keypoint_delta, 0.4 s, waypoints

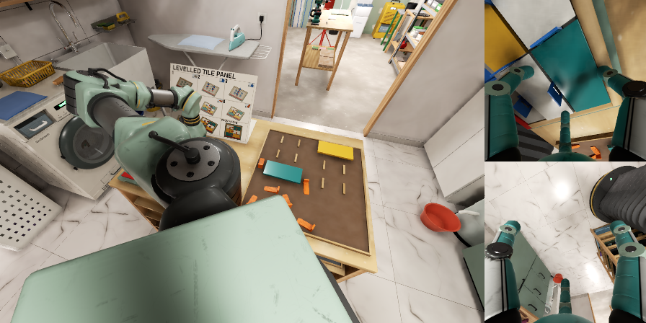R 461 375 -423, 0 100 0, -33 0 95, 142, tips 0 -82 147, 71 41 147, -71 41 147. L -191 595 555, -3 100 -9, 32 10 94, 108, tips 0 63 147, 54 -31 147, -53 -31 147. Base. Head 71 50. Camera 643, 0 76 64, 100 0 0

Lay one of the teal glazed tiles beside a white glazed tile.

R500500500501500501501500501 L501488502501501504498500495t500500500i500500500m500500500 B500500500 E500500
